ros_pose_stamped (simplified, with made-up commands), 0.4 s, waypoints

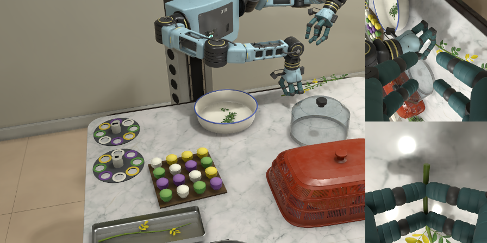R 493 65 786, 0 0 -100, -93 37 0, 0, tips 19 -6 109, 19 6 109, -19 6 109, -19 -6 109. L 455 234 971, 5 -74 -67, 0 67 -74, 19, tips 18 19 131, 19 -17 130, -19 -17 130, -19 17 130. Base. Camera 1521 -1193 1786, -68 47 -57, 61 79 -9
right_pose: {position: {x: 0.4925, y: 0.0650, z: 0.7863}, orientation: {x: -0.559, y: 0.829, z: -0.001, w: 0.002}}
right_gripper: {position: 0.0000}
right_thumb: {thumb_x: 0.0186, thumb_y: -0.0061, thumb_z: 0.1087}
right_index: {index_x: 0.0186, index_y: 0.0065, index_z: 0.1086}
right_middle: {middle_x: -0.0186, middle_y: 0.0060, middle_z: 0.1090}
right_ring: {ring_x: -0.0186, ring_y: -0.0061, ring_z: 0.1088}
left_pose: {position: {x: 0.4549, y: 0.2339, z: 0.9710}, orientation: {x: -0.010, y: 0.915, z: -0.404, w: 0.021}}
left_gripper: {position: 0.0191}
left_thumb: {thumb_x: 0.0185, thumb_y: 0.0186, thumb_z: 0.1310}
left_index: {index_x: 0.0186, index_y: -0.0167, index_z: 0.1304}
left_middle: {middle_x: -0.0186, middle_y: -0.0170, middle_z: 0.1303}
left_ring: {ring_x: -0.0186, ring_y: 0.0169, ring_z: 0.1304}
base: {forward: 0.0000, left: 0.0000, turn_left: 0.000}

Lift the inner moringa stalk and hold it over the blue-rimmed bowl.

right_pose: {position: {x: 0.4411, y: 0.0305, z: 0.8367}, orientation: {x: -0.389, y: 0.920, z: 0.022, w: 0.027}}
right_gripper: {position: 0.0005}
right_thumb: {thumb_x: 0.0186, thumb_y: 0.0000, thumb_z: 0.1037}
right_index: {index_x: 0.0186, index_y: -0.0034, index_z: 0.1006}
right_middle: {middle_x: -0.0186, middle_y: -0.0030, middle_z: 0.1010}
right_ring: {ring_x: -0.0186, ring_y: 0.0039, ring_z: 0.1009}
left_pose: {position: {x: 0.4977, y: 0.1783, z: 0.9841}, orientation: {x: -0.028, y: 0.894, z: -0.443, w: 0.064}}
left_gripper: {position: 0.0222}
left_thumb: {thumb_x: 0.0185, thumb_y: 0.0193, thumb_z: 0.1307}
left_index: {index_x: 0.0186, index_y: -0.0191, index_z: 0.1313}
left_middle: {middle_x: -0.0186, middle_y: -0.0193, middle_z: 0.1312}
left_ring: {ring_x: -0.0186, ring_y: 0.0193, ring_z: 0.1313}
base: {forward: -0.0001, left: -0.0001, turn_left: 0.000}
